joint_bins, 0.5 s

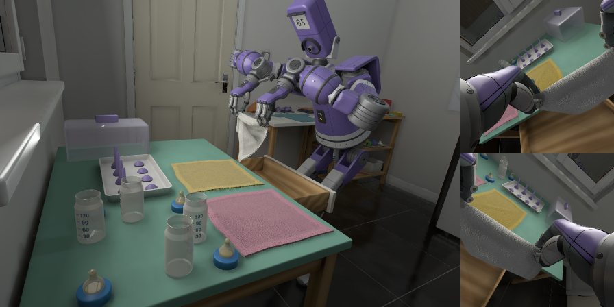R joints 135 32 -99 122 -118 83 -87, 490 -32 952, 0 0 -100, 100 1 0, 2, tips 15 42 123, 20 59 126, 3 58 126, -13 52 122. L joints 95 51 -53 130 52 -99 64, 489 160 952, 0 -1 -100, -100 -2 0, 1, tips 16 -42 122, 22 -59 125, 4 -58 124, -12 -53 122. Torso joints 355. Base. Camera 1076 985 1142, -46 -84 -30, -89 46 7

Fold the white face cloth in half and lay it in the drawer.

139 182 125 136 138 110 84 0 128 128 128 128 128 128 128 128 128 128 128 128 168 76 90 104 127 112 161 0 128 128 128 128 128 128 128 128 128 128 128 128 128 128 128 128
